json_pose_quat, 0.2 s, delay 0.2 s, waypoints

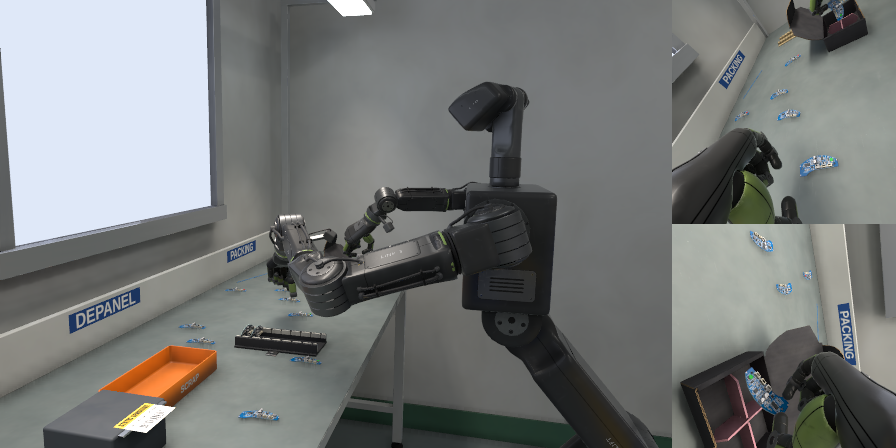R 438 -505 95, 2 -53 -85, 92 34 -19, 8, tips 18 30 107, 18 61 108, 6 44 64, -10 42 58, -22 41 52. L 531 -74 69, -1 -3 -100, -48 87 -2, 21, tips 17 -22 106, 17 -71 107, 6 -44 74, -10 -40 66, -22 -39 60. Base. Camera 98 1187 444, 24 -96 -14, -97 -24 1
{"right": {"position": [0.438, -0.505, 0.095], "rotation": [0.158, 0.530, 0.803, -0.223], "gripper": 0.008, "thumb": [0.018, 0.030, 0.107], "index": [0.018, 0.061, 0.108], "middle": [0.006, 0.044, 0.064], "ring": [-0.010, 0.042, 0.058], "little": [-0.022, 0.041, 0.052]}, "left": {"position": [0.531, -0.074, 0.069], "rotation": [0.009, 0.250, -0.968, 0.013], "gripper": 0.021, "thumb": [0.017, -0.022, 0.106], "index": [0.017, -0.071, 0.107], "middle": [0.006, -0.044, 0.074], "ring": [-0.010, -0.040, 0.066], "little": [-0.022, -0.039, 0.060]}, "base": [0.000, 0.000, 0.000]}

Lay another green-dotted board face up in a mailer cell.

{"right": {"position": [0.417, -0.578, 0.094], "rotation": [0.197, 0.608, 0.719, -0.273], "gripper": 0.003, "thumb": [0.018, 0.032, 0.105], "index": [0.019, 0.057, 0.106], "middle": [0.006, 0.045, 0.064], "ring": [-0.010, 0.041, 0.058], "little": [-0.021, 0.041, 0.052]}, "left": {"position": [0.543, -0.110, 0.035], "rotation": [-0.001, 0.197, -0.980, -0.001], "index": [0.017, -0.072, 0.107], "middle": [0.006, -0.044, 0.075], "little": [-0.021, -0.039, 0.060]}, "base": [0.000, 0.000, -0.001]}
